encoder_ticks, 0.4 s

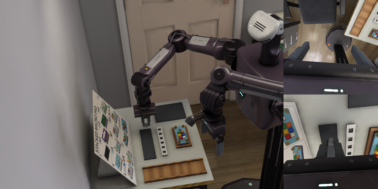R joints 81 59 -98 87 -73 -4 40, 493 -354 76, 1 0 -100, -98 22 -1, 16. L joints 161 35 -130 112 -81 52 151, 403 192 443, 0 0 -100, 0 -100 0, 110. Torso joints 774. Base. Camera 877 1077 1532, -20 -74 -65, -94 33 -9
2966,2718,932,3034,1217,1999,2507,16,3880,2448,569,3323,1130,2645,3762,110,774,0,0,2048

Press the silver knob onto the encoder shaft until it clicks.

2926,2842,950,3328,1204,1920,2664,0,3878,2447,569,3321,1131,2645,3761,110,774,0,0,2048
